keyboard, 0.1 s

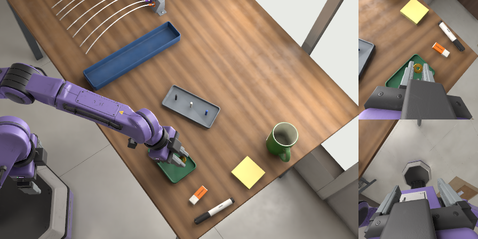R -301 1016 297, 0 100 0, 4 0 -100, 94. L 62 1216 395, 54 83 -16, -29 0 -96, 23. Camera 1283, 4 92 39, 100 -5 0

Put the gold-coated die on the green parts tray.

L> f1 x23
